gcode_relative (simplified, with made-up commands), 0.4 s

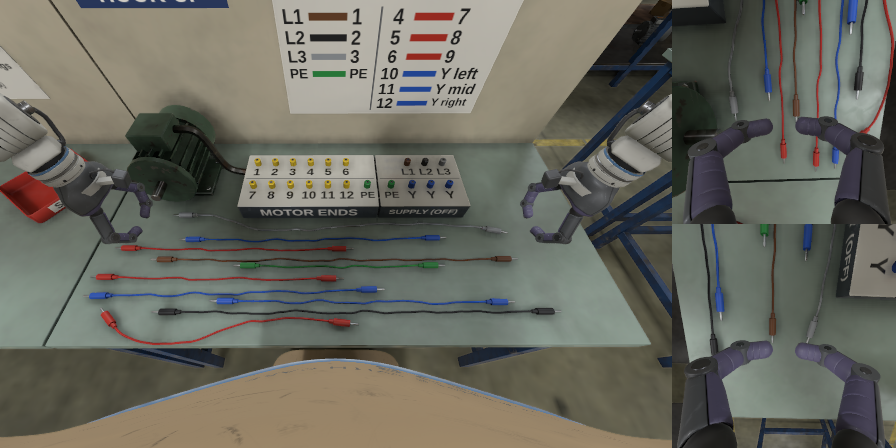R 380 -379 117, 0 21 -98, 100 0 0, 22, tips 0 -19 130, 0 19 130. L 377 379 118, 0 -21 -98, -100 0 0, 22, tips 0 20 130, 0 -19 130. Base. Head 0 57. Camera 91 0 566, 54 0 -84, 0 -100 0

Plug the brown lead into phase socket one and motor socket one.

T1 G91 G1 X-2.1 Y2.3 Z-8.4 A1.5 B-1.4 C0.0 S21.7
T2 G91 G1 X-2.1 Y-2.2 Z-8.4 A-1.5 B-1.4 C0.0 S22.0
